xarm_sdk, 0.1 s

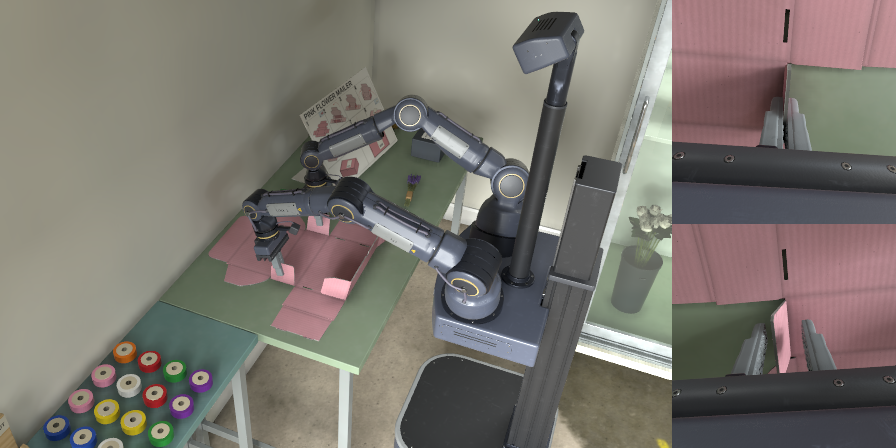R 588 -79 62, -14 0 -99, -1 100 0, 34. L 606 174 45, -26 0 -97, -1 100 0, 2. Base. Camera -135 1530 1408, 31 -73 -61, -92 -39 1
right.set_servo_cartesian([588.4, -79.5, 61.9, -179.9, -8.2, -179.6])
right.set_gripper_position(263)
left.set_servo_cartesian([605.7, 173.5, 45.0, -179.9, -15.0, -179.7])
left.set_gripper_position(16)
base.move(0.0, 0.0, 0.0)

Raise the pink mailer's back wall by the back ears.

right.set_servo_cartesian([586.9, -79.3, 61.9, -180.0, -8.8, -179.6])
left.set_servo_cartesian([604.3, 173.4, 46.1, -180.0, -12.9, -179.7])
left.set_gripper_position(0)
